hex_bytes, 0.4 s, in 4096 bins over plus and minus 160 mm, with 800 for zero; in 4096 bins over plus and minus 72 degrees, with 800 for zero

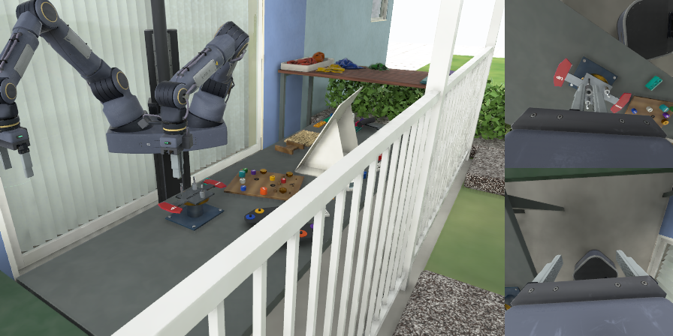R -671 437 1027, 0 100 0, -85 0 53, 103. L -213 448 1029, 0 100 0, 18 0 98, 13. Base. Camera 597, 0 39 92, 100 0 0

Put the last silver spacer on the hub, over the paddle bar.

8008008008008008001057CE7FA8B9800800800FFF800800800
